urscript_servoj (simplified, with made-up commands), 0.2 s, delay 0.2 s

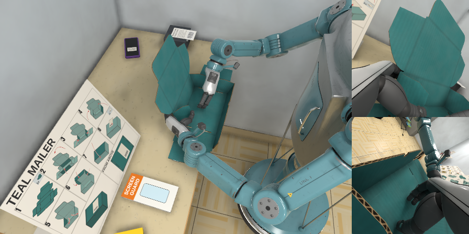R joints 42 24 -38 100 60 -73 -54, 500 -72 799, 27 3 -96, -2 100 3, 50, tips 15 14 124, 21 79 125, 4 79 125. L joints 38 25 -43 77 112 -26 2, 568 25 823, -6 -97 -25, -100 7 0, 55, tips 15 -7 124, 21 -77 125, 4 -77 125. Torso joints 249. Base. Camera 427 672 1630, 15 -60 -79, -97 -25 0
right: servoj([0.7261, 0.4227, -0.6663, 1.7419, 1.0424, -1.2709, -0.9477])
right: rq_move(123)
right: set_thumb([0.015, 0.014, 0.124])
right: set_index([0.021, 0.079, 0.125])
right: set_middle([0.004, 0.079, 0.125])
left: servoj([0.6635, 0.4325, -0.7541, 1.3387, 1.9492, -0.4462, 0.0362])
left: rq_move(110)
left: set_thumb([0.015, -0.007, 0.124])
left: set_index([0.021, -0.077, 0.125])
left: set_middle([0.004, -0.077, 0.125])
set_torso([0.249])
set_base([0.000, 0.000, 0.0000])

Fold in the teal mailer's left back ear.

right: servoj([0.7126, 0.4214, -0.6645, 1.7134, 1.0544, -1.2512, -0.9739])
right: rq_move(119)
right: set_thumb([0.019, 0.013, 0.125])
right: set_index([0.021, 0.081, 0.126])
left: servoj([0.6653, 0.4358, -0.7688, 1.3488, 1.9337, -0.4297, 0.0494])
left: rq_move(124)
left: set_index([0.021, -0.075, 0.125])
left: set_middle([0.004, -0.071, 0.125])
